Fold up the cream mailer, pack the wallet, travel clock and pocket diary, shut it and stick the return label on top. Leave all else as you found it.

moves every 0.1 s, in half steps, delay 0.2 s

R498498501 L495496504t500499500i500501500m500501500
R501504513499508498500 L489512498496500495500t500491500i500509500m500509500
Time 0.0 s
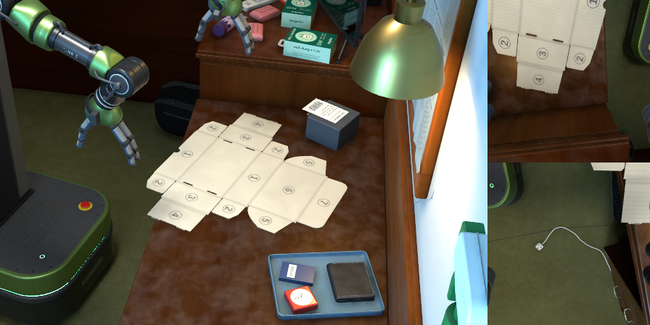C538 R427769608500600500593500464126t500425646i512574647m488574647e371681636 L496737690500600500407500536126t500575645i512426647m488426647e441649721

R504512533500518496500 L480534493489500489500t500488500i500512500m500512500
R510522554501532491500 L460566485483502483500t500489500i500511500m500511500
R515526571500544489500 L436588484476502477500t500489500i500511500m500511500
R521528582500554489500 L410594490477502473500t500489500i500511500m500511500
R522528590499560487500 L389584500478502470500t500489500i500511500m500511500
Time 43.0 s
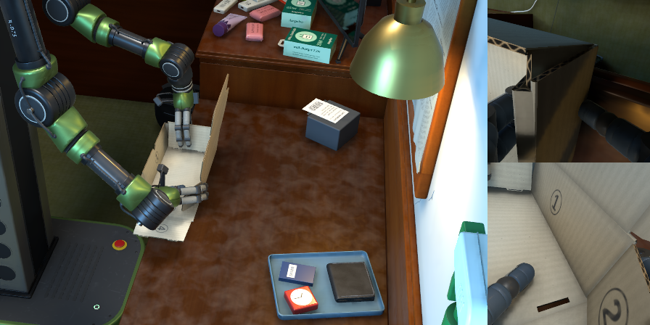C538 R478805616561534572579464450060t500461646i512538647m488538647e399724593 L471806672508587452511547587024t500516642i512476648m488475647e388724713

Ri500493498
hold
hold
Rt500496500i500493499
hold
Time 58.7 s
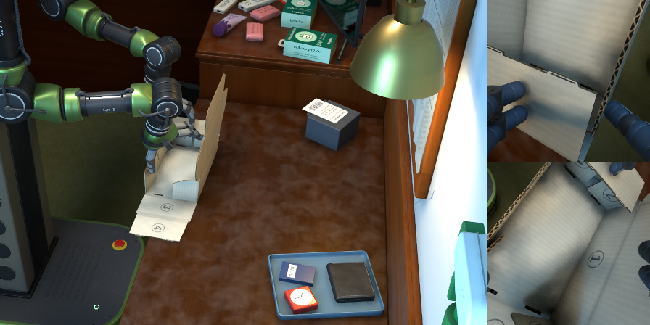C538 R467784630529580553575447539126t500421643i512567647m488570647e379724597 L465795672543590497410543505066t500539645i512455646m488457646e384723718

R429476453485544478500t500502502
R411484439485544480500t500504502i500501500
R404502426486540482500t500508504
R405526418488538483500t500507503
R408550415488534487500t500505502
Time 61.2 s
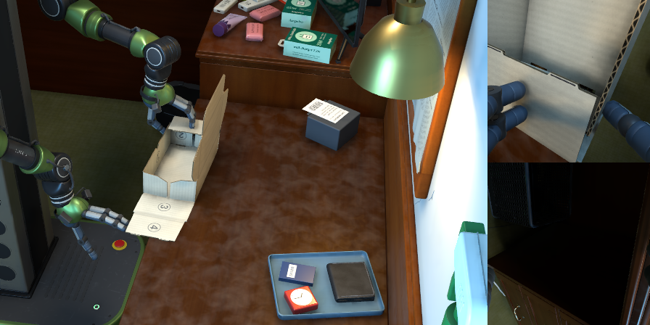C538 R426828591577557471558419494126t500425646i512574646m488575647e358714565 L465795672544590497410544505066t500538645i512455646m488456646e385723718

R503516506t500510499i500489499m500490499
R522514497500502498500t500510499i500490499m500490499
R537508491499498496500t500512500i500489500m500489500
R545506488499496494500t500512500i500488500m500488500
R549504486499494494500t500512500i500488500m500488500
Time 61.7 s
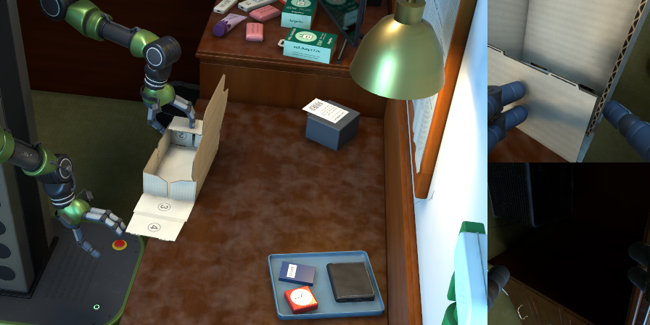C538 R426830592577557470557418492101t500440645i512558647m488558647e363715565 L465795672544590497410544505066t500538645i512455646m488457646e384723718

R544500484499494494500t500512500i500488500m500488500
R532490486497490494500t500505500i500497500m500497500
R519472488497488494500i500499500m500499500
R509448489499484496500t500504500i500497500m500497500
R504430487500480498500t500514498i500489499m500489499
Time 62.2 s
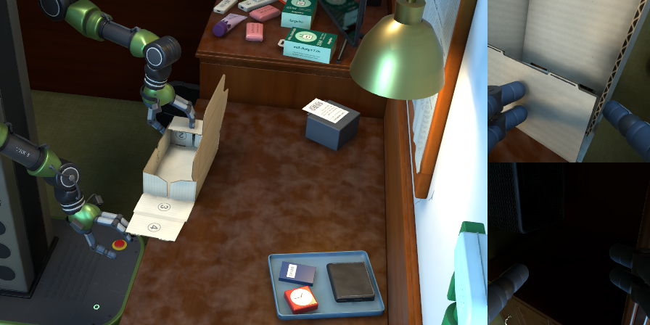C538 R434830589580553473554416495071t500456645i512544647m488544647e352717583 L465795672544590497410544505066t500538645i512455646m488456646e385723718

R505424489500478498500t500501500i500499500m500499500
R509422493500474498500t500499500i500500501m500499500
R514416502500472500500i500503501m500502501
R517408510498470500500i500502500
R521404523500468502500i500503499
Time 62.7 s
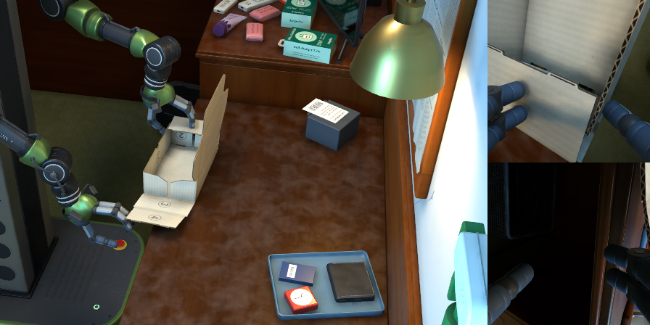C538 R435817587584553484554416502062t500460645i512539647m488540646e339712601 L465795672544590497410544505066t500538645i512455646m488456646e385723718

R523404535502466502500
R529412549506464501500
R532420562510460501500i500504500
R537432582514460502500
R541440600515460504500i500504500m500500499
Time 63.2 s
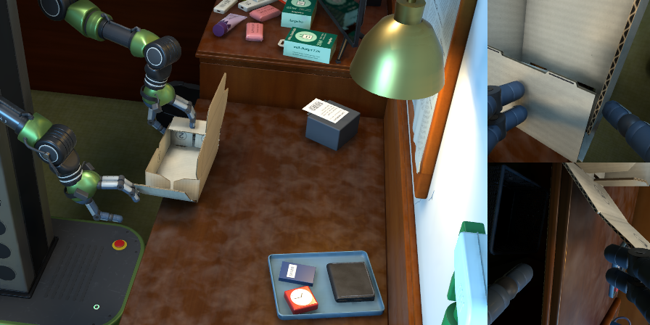C538 R439800592584554501553416512063t500459645i512539646m488540647e333706614 L465795672544590496410544504066t500538645i512454646m488456646e385723718

R537458598513462506500i500504500
R531476583509466509500
R526492563505468509500
R525498549502470512500
R525502539496470517500
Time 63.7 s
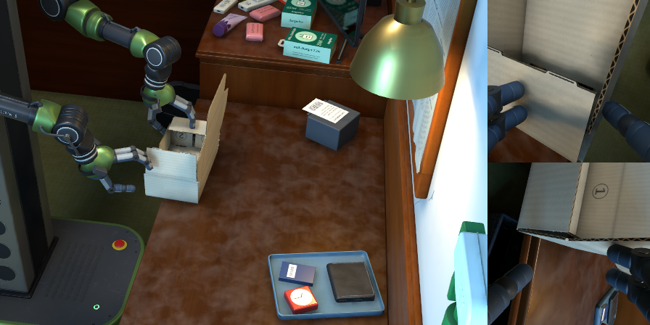C538 R445790609579555526552416518064t500459645i512541646m488540646e332707598 L465795672543590497410544505066t500538645i512454646m488456646e385723718

R524504531489470524500i500502501
R523510523484470528500i500501501
R522518515478468531500
R522526511476468533500
R526528511472470534500i500499500
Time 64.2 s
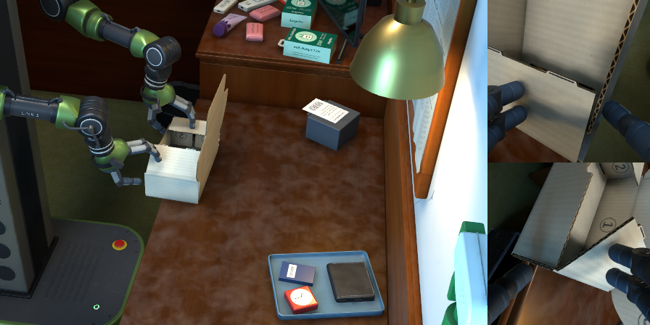C538 R449790618564566540557425534065t500459645i512542647m488540646e341713594 L465795672544590497410544505066t500538645i512454646m488456646e385723718

R526528513470472534500i500498500
R526526513468474534500
R520520512475480527500i500497500
R513512506484488518500
R506508503m500499501 Lm500508500
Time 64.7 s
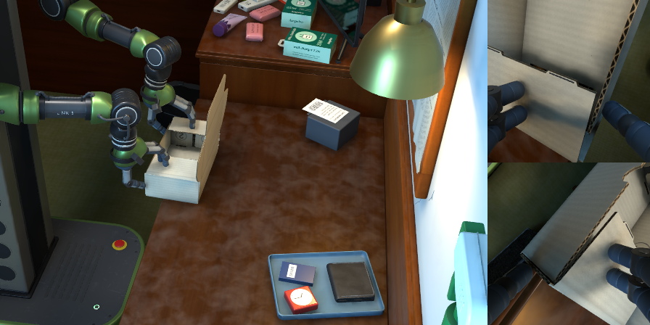C538 R453795620539584536562446557065t500459645i512541647m488541646e358720592 L465795672544590497410544505066t500538645i512455646m488456646e385723718

R504506501497498504500
hold
Rt500500501m500498501
Ri500498500m500499501
R510506501494492503500i500495500
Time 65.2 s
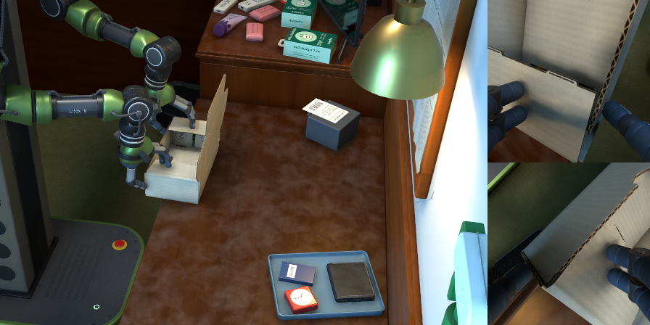C538 R454796621533588534562453562065t500459645i512540647m488541647e364722593 L465795672544590496410544505066t500538645i512454646m488456646e385723718

R522512501487482508500
R532516500479472509500i500495500m500500499
R534520500477468509500t500506499m500496499
R530520496475466509500
R524522497475466507500t500506499i500496499m500495500
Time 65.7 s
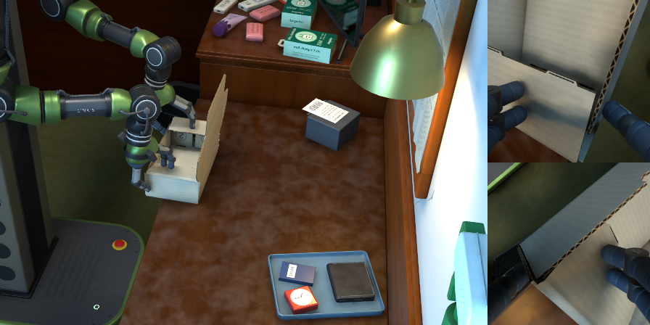C538 R456798621528591531557459571062t500459646i512535647m488541647e369723593 L465795672543590496410544505066t500538645i512454646m488456646e385723718

R520522497474464505500t500505499i500495499m500494500
R514524498474464503500t500505500i500495500
R512522496476466503500t500505500i500496500m500495500 Li500507500
R510522497476470501500t500504500i500496500m500496500 Lt500499500
R509522495476472501500t500504500i500495500m500495500
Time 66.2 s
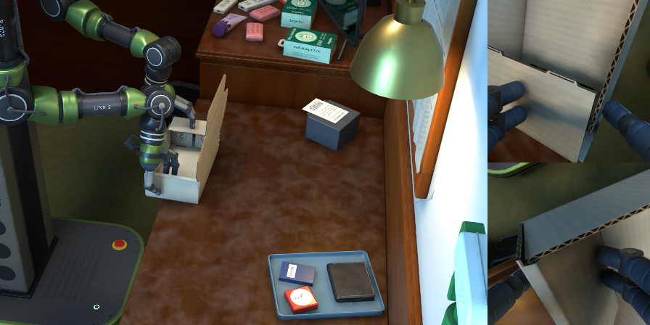C538 R460802620518596520539474588048t500467645i512530646m488534646e378724595 L465795672543590496410544505066t500538645i512455646m488456646e385723718

R509522495476474499500t500504500i500495500
R509518495478478499500t500504500i500495500m500496500 Li500507501
R509514495482484498500t500504500i500495500m500496500
R507512493486490500500t500505499i500494499m500495499
R507508491490496501500t500506499i500493499m500495499
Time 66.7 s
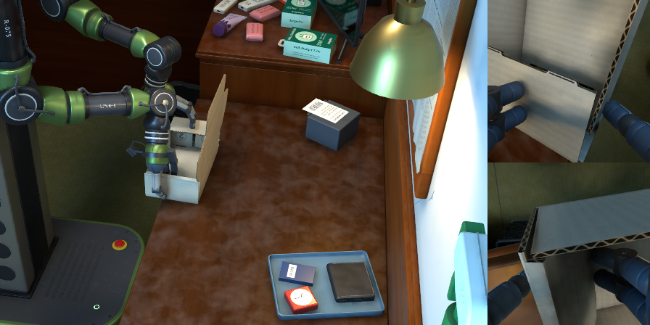C538 R462806619515598508522489597037t500473645i512526646m488529646e382724596 L465795672543590497410543505066t500538645i512454646m488456646e385723718

R505506489494498501500t500506498i500493499m500495499
R505504489496500501500t500506498i500493499m500495499 Lt500498500
R502502488500500500500t500506499i500492499m500494500
R502502488502500500500t500505499i500492498m500495499
R501500490508500499500t500506499i500492498m500495499
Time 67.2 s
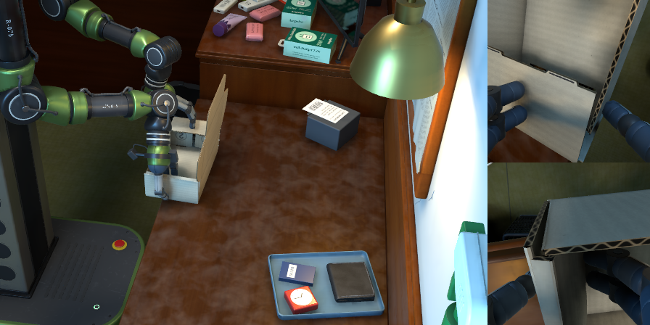C538 R462807617515599503519494598023t500480643i512520645m488521645e384724597 L465795672543590496410543505066t500538645i512454646m488456646e385723718

R501498494512500496500t500506499i500492498m500494499
R501496496518500496500t500506498i500492498m500494499
R501496496522500495500t500506498i500491498m500494499
R501496496526500495500t500507498i500491498m500494499
R501496496529500494500t500508498i500491498m500494499
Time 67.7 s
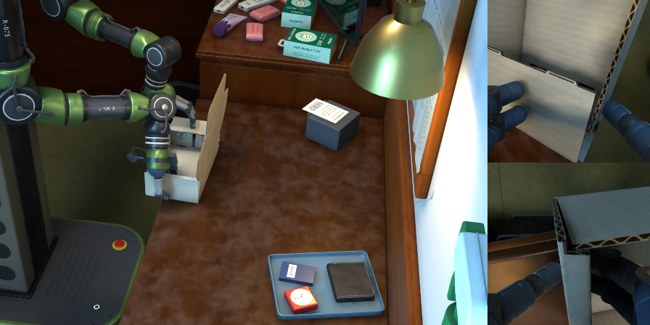C538 R463807615516598510519487597010t500487642i512514645m488514644e382724596 L465795672543590496410543505066t500538645i512454646m488456646e385723718

R501496496526500495500t500509497m500495498
R502496498t500510497i500491497m500493498
Rt500511496i500489496m500492497
Ri500488495m500490496
Rt500512495i500487495m500489496
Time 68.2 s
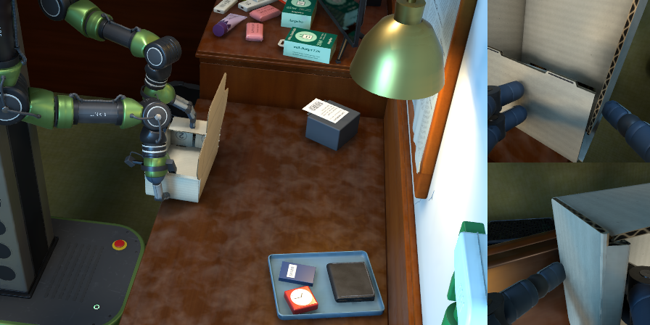C538 R463806615519595525518472594005t500490642i512511646m488512645e376724595 L465795672543590497410543504066t500538645i512454646m488456646e385723718

Rt500513494i500486494m500488495
Ri500487495m500489496
Rt500506498i500494498m500495498
R500496500t500499500i500501500m500501500
R502480500t500498500i500502500m500502500
R502458498498500500500t500497500i500503500m500503500
R504434498494500503500t500497500i500503500m500503500
R504416498492500503500t500498500i500502499m500502499
R505418495493500505500t500500499m500501499
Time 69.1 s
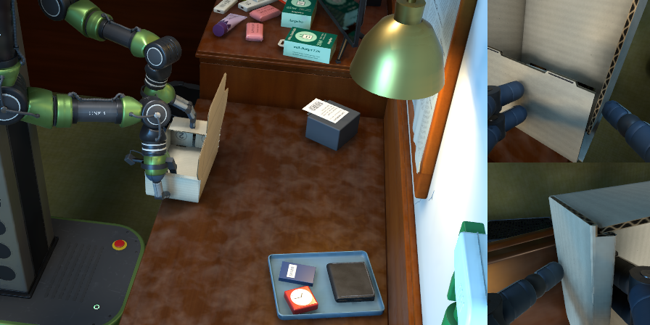C538 R463803615519595525518471594010t500487643i512513647m488515646e375724595 L465795672543590496410543504066t500538645i512454646m488456646e385723718

R507434491495498509500t500501500
R514458480496496515500i500496498
R520474471497494523500m500499500
R518494471497494523500
R514508480498496518500t500501499
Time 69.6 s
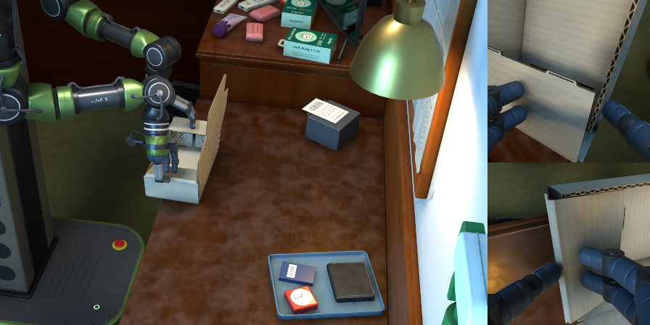C538 R464790613515596521519476595014t500485643i512516646m488517645e376724595 L465795672543590496410544505066t500538645i512454646m488456646e385723718

R507518491i500501501
R504522497
R502520500t500499500
R502520502t500498501
Rt500497502
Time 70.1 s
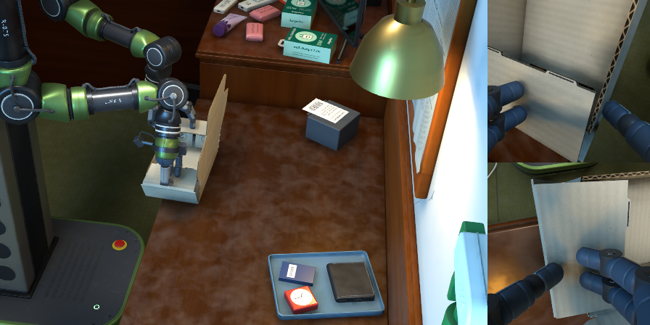C538 R466790609504598521518479596012t500487642i512515645m488516645e383724597 L465795672543590496410543505066t500538645i512454646m488456646e385723718

R503518504t500497503
Ri500499500 Lt500498500i500509501m500510501
Rt500496503
Ri500499501
Rt500495503 Li500509500m500510500
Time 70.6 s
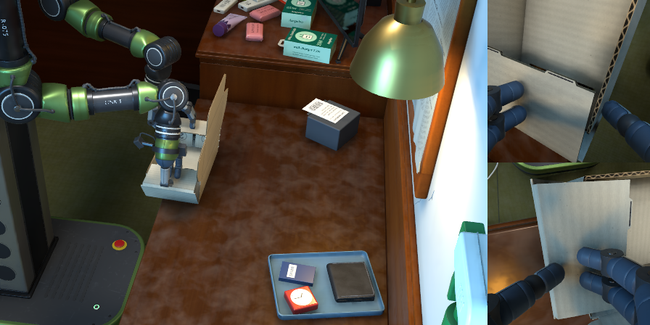C538 R466791609504598520519479596011t500488641i512516645m488516645e383724597 L465795672543590496410544505066t500538645i512454646m488456646e385723718

hold
R503520504t500495504
Rt500494504
R502524504 Lm500509500
R502526504 Li500508500
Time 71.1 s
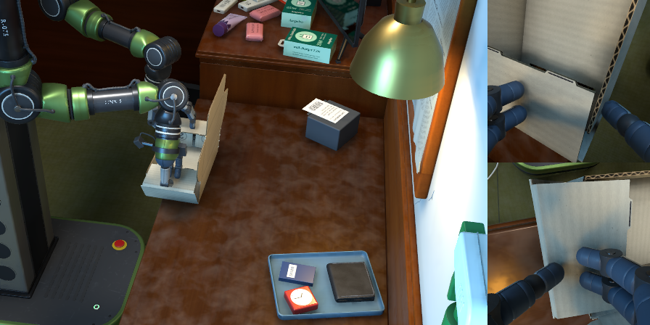C538 R466790609504598520519479596011t500487642i512515646m488516645e383724598 L465795672544590497410544505066t500537645i512454646m488456646e385723718

Rt500493503
hold
hold
R502528504t500493504
hold
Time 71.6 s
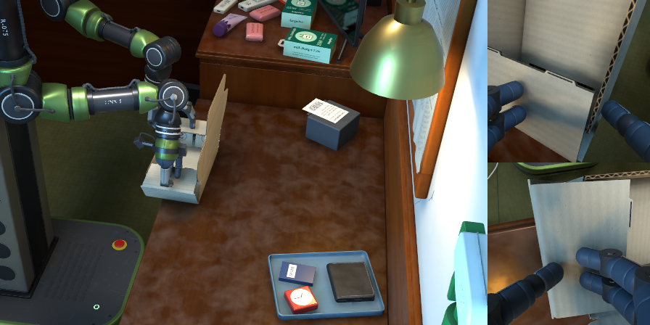C538 R466791609504598520519479596012t500487642i512515645m488516645e384724598 L465795672543590497410544505066t500537645i512453646m488455646e385723718

R502530502i500501502
R502532502 Lt500499500
Rt500493503
Rt500492503
hold
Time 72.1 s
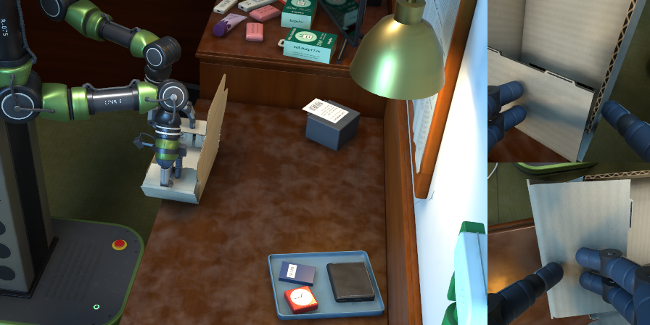C538 R466791609504598520519479596012t500487643i512515645m488516645e384724598 L465795672543590497410544505066t500537645i512453646m488455646e385723717

Ri500502503
Rt500492504
R502532502
hold
R502534502
R502536502i500503504
R502538502m500500501
R502540502
